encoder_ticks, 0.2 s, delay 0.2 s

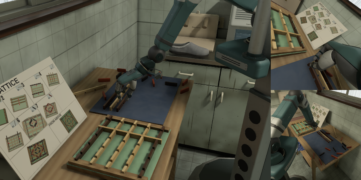R joints -77 53 99 -19 -2, 194 624 83, 5 16 -99, 21 96 17, 4, tips 15 33 125, 16 60 125, 6 43 74. Torso joints 694. Base. Camera -771 1072 662, 79 -41 -45, -46 -89 1
1177,2652,3179,1830,2031,4,15,33,125,16,60,125,6,43,74,694,0,0,2048

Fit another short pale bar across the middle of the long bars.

1247,2651,3177,1849,2172,4,15,33,125,16,60,126,6,43,74,694,0,0,2048
